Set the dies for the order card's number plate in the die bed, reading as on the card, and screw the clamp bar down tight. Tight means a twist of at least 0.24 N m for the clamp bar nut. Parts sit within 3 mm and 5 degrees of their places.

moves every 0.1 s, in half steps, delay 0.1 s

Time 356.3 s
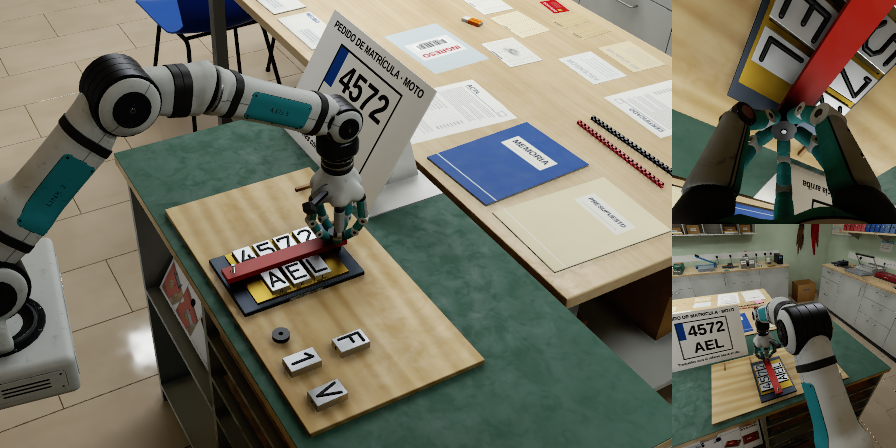C538 R504768588500600500509500600026t500479646i520493646m512517645r487517646l480493646e423667539

R498496498500600500500
R498496500500600500500
R500496500500602500500
R498496498500602500500
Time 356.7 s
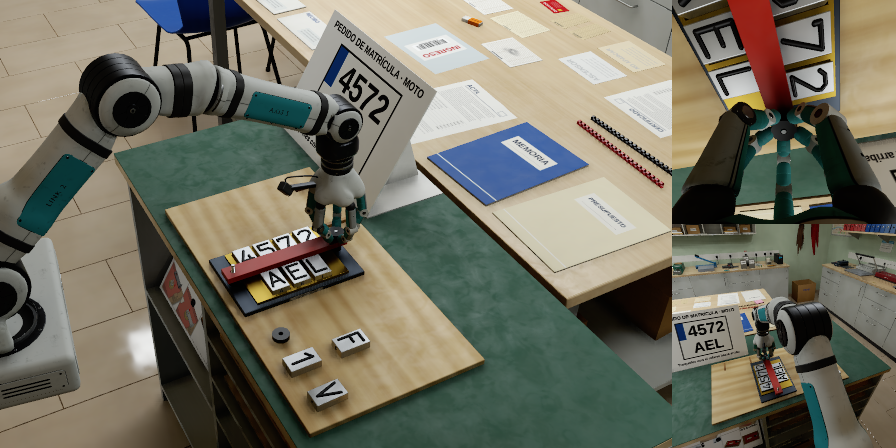C538 R504768588500600500576500564026t500479646i520493646m512517645r487517646l480493646e423667539

R498496498500600500500
R498496498500600500500
R498496498500602498500i490507494r508490493
R498496498500602498500
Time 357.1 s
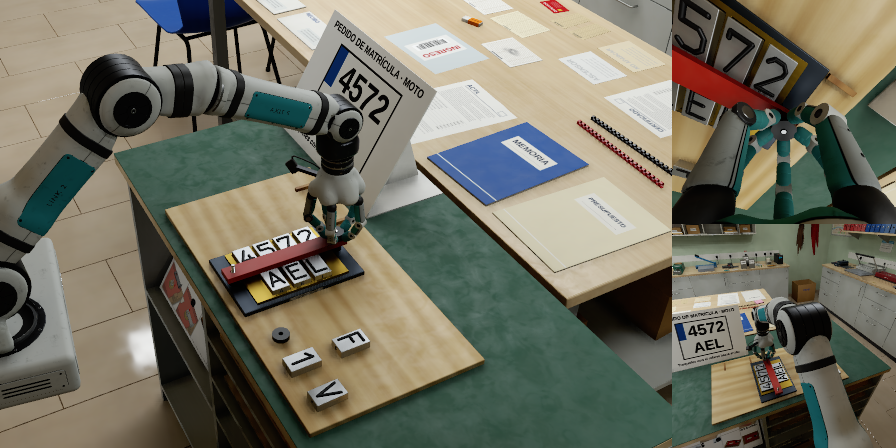C538 R504768588500600499600500492026t500479646i520493646m512517645r487517646l480493646e423667540

R498496498502602500500
R500496498502602500500
R500496498500600500500
R498496498500600500500
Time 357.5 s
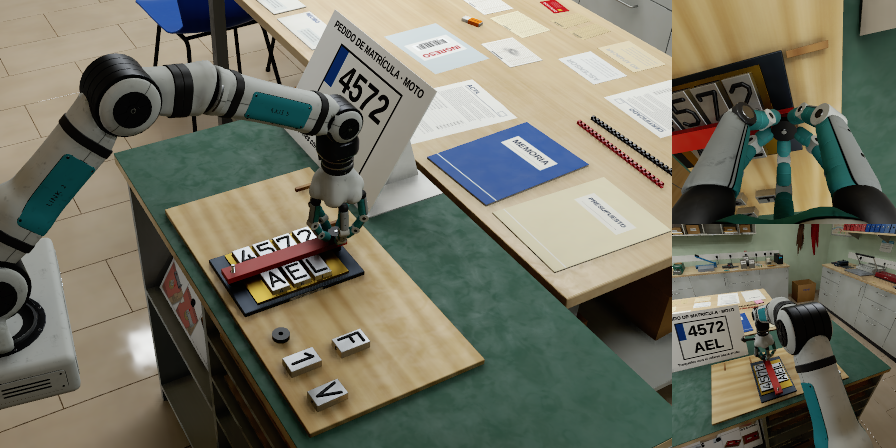C538 R504768588500600500565500424026t500480646i520494646m512517645r487518646l480494646e423667540

R498496498500602498500
R498494498500602498500
R498494498500600500500
R498496498500600500500
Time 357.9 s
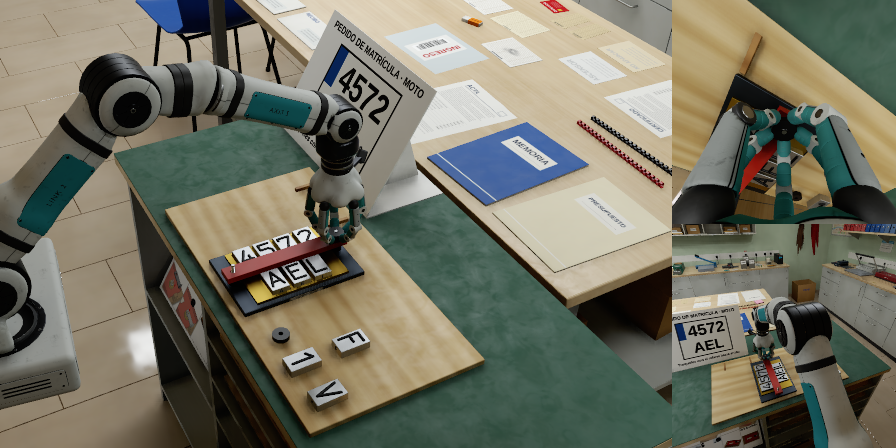C538 R504768588500600500493500400026t500480646i520494646m512517646r487518646l480494646e423667539

R498496498500602500500
R498494498500594500500
R498494498500558500500
R498494498500520498500
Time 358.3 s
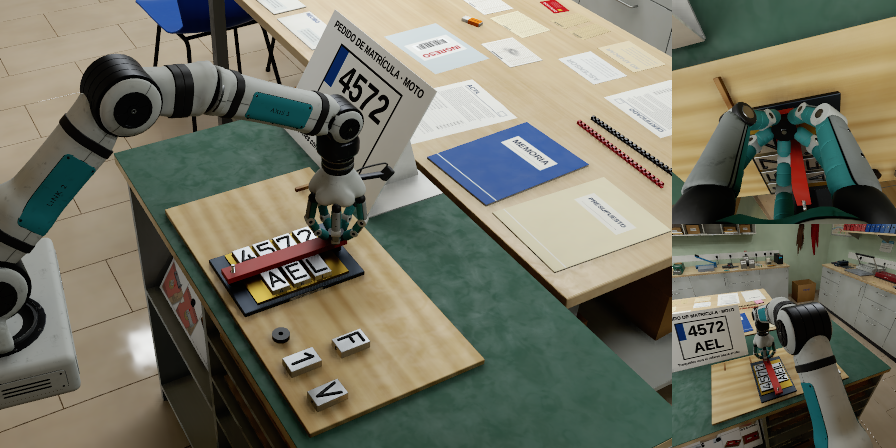C538 R504768588500600500430500428026t500480646i520494646m512517646r487518646l480494646e423667539

hold
R498494498500500500500i490506495m495492495r509489493
hold
Rt500506497i492504496m496494496r507492495l506502497
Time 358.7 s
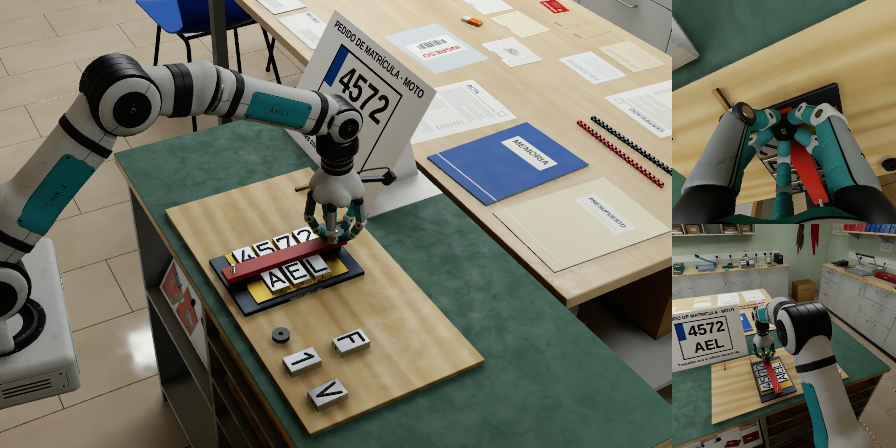C538 R504768588500600500427500431026t500480646i520494646m512517646r487518646l480494646e423667539

Rt500502499i497502499m498498499r502497499l502501499
R498492498t500499500i500500499m499500500r499500500l499500500
Rm500501500r499500500
R498492498500492500500t500499500i501500500r499500500l499500500
R498496498500456500500i501500500m501501500r500501500l499499500
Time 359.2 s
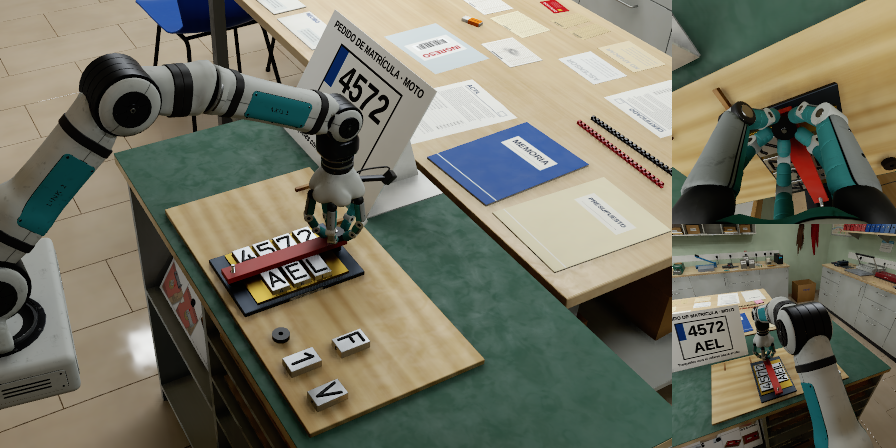C538 R504767588500600500428500431030t500478646i521493646m513519646r486519647l479493646e423666539

R498498498500418500500t500497500i503499500m502502500r499503500l497499500
R498498498500402500500t500495500i504499500m503503500r498504499
R498498498500400500500t500496500i503499500r498502500
R498498498500400500500i502499500r499501500l498499500
